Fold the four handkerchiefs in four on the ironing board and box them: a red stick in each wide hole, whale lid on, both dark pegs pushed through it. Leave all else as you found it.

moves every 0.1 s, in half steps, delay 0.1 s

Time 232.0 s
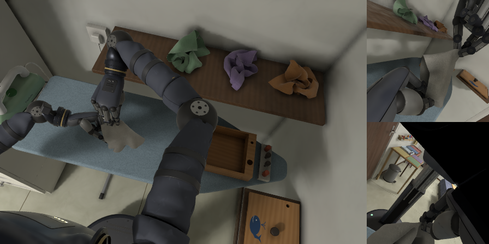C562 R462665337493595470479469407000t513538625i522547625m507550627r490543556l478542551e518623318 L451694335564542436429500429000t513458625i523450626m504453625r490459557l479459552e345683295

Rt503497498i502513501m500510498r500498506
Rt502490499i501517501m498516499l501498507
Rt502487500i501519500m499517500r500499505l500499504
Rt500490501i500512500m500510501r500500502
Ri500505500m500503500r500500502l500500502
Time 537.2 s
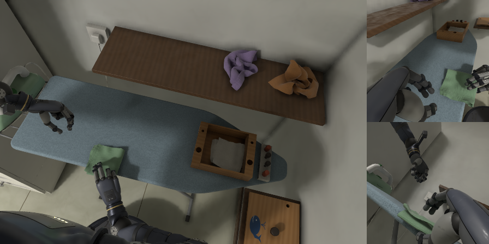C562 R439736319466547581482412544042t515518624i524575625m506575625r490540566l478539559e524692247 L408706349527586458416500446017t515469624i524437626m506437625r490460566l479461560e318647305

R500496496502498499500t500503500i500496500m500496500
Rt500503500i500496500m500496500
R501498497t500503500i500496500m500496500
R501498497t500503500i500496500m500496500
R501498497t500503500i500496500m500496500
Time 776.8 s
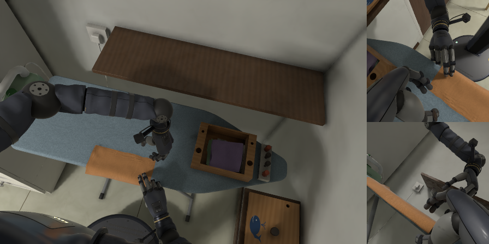C562 R481739310466550579480413546052t515514625i523580626m506581626r490540566l478539559e544679226 L485711333447583516437448558038t515480624i523427625m506426625r490460566l479461560e422635335

R501498502503500501500i500495500m500494500
R503498501t500505500i500495500m500494500
R502496499t500504500i500495500m500494500
R502496499502500499500t500504500i500495500m500494500
R500496500503500501500t500504500i500495500m500494500
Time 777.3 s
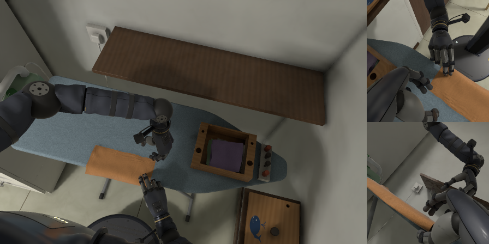C562 R481738310465549580481413545034t515523625i523572626m506571626r490540566l478539559e544679226 L485711333447583516437448558038t515480624i523427625m506426625r490460566l479461560e422635335

R499496498503500501500t500504500i500495500m500494500
R500496496t500505500i500494500m500494500
R500496496503500501500t500505500i500494500m500494500
R501496497t500505500i500494500m500494500
R501496497t500505500i500494500m500494500
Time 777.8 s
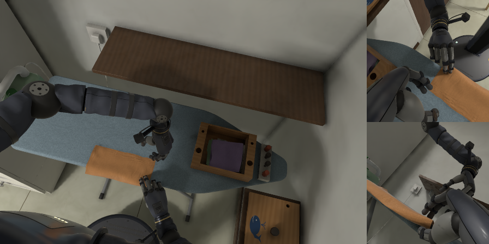C562 R481737309465547581482412543019t515529625i523564626m506562626r490540566l478539559e544679226 L485711333447583516437448558038t515480624i523427625m506426625r490460566l479461560e422635335

R501496497503500501500t500505500i500494500m500494500
R501496497t500505500i500494500m500494500
R500496496t500505500i500494500m500494500
R500496496t500506500i500494500m500494500
R500496496503500501500t500506499i500493499m500493499
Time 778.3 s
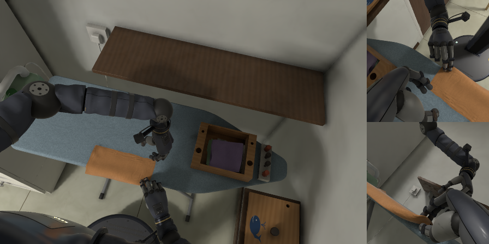C562 R482736308465545582482411542005t515535625i524555626m506554626r490540566l478539559e545679225 L485711333447583516437448558038t515480624i523427625m506426625r490460566l479461560e422635335

R501496497t500508499i500493498m500493498
R501496497t500508498i499496499m499495498
Rt501518494i498493497m499492495r500501498l501500499
Rt502526490i497489496m498488493r500500497l501500497
R500500500502500499500t503528488i496487494m498486492
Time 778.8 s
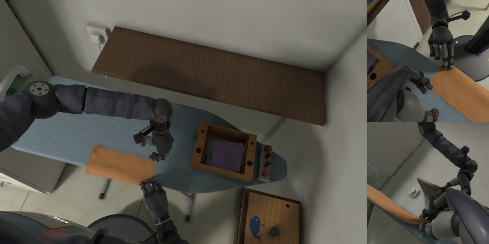C562 R482735308464544582483410541000t515537625i524551626m507551626r490540565l479539559e545678225 L485711333447583516437448558038t515480624i523427625m506426625r490460566l479461560e422635335

Ri496487495r500500497
Ri496488495r500500497l500500498
Rt502527489m497487493l501500498
Rr500500497l501501498
Rl500501498
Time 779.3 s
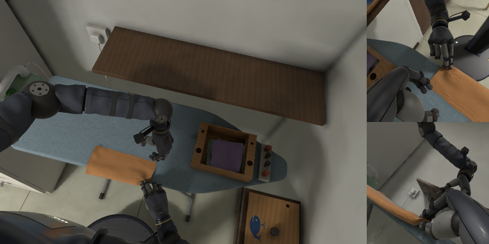C562 R482735308464543583482410540000t516537625i523551626m508551626r491540560l479540555e545678225 L485711333447583516437448558038t515480624i523427625m506426625r490460566l479461560e422635335

Rr500501497l500500498
Rl500500498
Rl500501498
R501496502501500502500r499501498
R500488504503502503500
R498478507508502504500r499501499l500501499
R499470509510502505500r500502499
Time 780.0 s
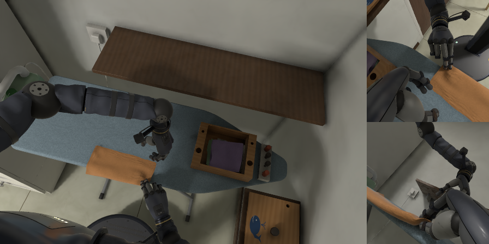C562 R482733308464541584484409538000t516538625i523551626m508550626r490541556l478541551e545678225 L485711333447583516437448558038t515480624i523427625m506426625r490460566l479461560e422635335

R500468511513502506500
R498468511513502506500
R496468512513502506500
R497468514513504506500
R496474512510502505500
